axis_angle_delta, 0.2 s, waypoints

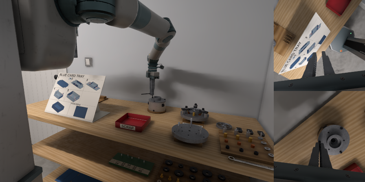R 770 -294 120, 0 0 -100, -82 -58 0, 4. L 464 124 391, 0 0 -100, -84 -54 0, 18. Base. Camera -370 -480 390, 94 25 -21, 26 -97 1

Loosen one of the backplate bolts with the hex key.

right position: -0.2 0.0 0.1; rotation: 0.00 0.01 1.00 15.5; gripper: 0.0
left position: 0.0 0.0 0.0
base: 0.0 0.0 0.0
